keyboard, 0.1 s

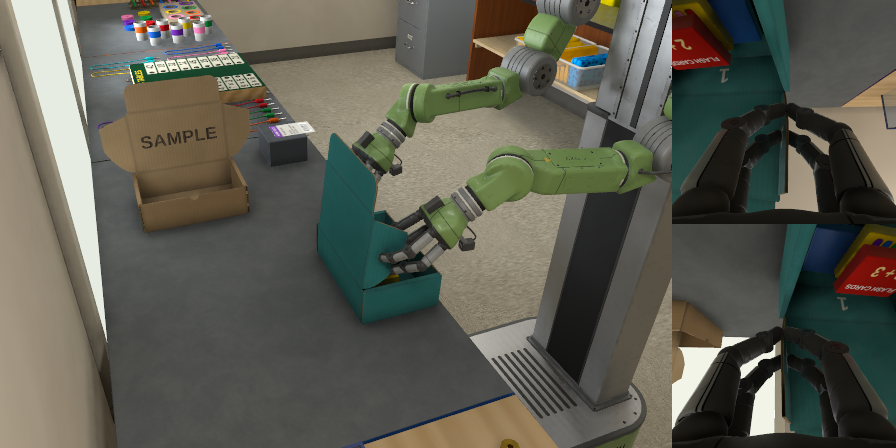R 7 634 1089, -66 65 -39, 51 1 -86, 0, tips 19 -7 146, 18 6 146, -18 9 145, -18 -4 145. L 97 635 860, -79 59 -18, 22 -1 -98, 0, tips 18 8 146, 18 -4 145, -18 -7 146, -18 5 146. Base. Camera 1534, 0 55 84, 100 0 0

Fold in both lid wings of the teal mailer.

R> d3 f2 s1 k1 e4 j2 L> d2 f2 w3 q3 j2
